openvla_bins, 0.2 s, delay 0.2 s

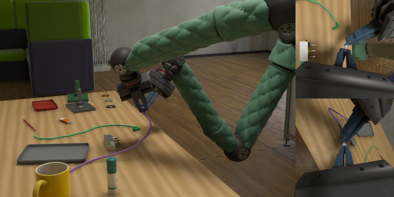R -7 23 1457, -49 79 -38, -81 -57 -15, 6. L -17 31 1414, 27 71 65, 94 -33 -3, 11. Camera 502, -2 -97 -25

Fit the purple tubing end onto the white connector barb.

128 129 127 128 128 128 1 127 129 128 128 128 128 0
